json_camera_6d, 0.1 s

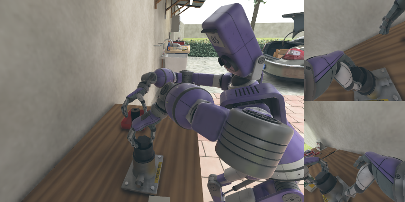R -78 57 767, 19 90 -39, -97 11 -21, 77, tips 15 1 124, 21 92 126, 4 93 125, -13 93 122. L -35 155 617, 1 91 42, 100 -5 8, 44, tips 15 -16 125, 21 -75 126, 4 -74 126, -13 -73 121. Base. Camera 1428, -1 -91 -42
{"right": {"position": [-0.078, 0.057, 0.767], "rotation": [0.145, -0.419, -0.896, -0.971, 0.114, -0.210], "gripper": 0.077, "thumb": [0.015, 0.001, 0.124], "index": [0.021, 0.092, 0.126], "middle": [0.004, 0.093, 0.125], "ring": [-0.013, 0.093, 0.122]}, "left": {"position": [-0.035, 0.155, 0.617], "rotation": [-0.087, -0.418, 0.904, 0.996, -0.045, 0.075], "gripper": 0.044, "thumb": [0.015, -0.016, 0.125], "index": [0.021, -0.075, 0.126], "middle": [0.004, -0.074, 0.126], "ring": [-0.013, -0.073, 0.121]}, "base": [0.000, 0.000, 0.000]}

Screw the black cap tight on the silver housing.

{"right": {"position": [-0.078, 0.057, 0.767], "rotation": [0.145, -0.419, -0.896, -0.971, 0.114, -0.210], "gripper": 0.077, "thumb": [0.015, 0.001, 0.124], "index": [0.021, 0.093, 0.125], "middle": [0.004, 0.093, 0.125], "ring": [-0.013, 0.093, 0.122]}, "left": {"position": [-0.035, 0.155, 0.617], "rotation": [-0.087, -0.418, 0.904, 0.996, -0.046, 0.075], "gripper": 0.029, "thumb": [0.016, -0.032, 0.121], "index": [0.021, -0.069, 0.124], "middle": [0.004, -0.074, 0.124], "ring": [-0.013, -0.073, 0.121]}, "base": [0.000, 0.000, 0.000]}
